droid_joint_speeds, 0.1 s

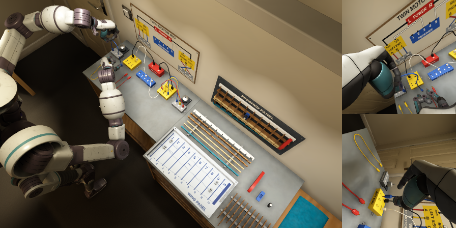R joints 57 12 -41 112 31 -61 -49, 725 147 147, 74 11 -66, -1 99 16, 13, tips 21 34 153, 23 82 155, 9 54 93. L joints 110 48 -71 109 61 -86 58, 762 171 329, 0 0 -100, -100 0 0, 0, tips 24 -49 134, 28 -65 135, 9 -55 79. Torso joints 470. Base. Camera 286 -821 1421, 30 31 -90, 70 -71 -1

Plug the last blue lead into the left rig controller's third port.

[-0.18, 0.04, 0.01, -0.16, 0.02, 0.51, -0.16, 0.89, 0.000, 0.000, 0.000, 0.000, 0.000, 0.000, 0.000, 0.000, 0.000, 0.00, 0.00, 0.00, 0.00, 0.00, 0.00, 0.00, 1.00, 0.000, 0.000, 0.000, 0.000, 0.000, 0.000, 0.000, 0.000, 0.000, 0.000, 0.000, 0.000, 0.00]
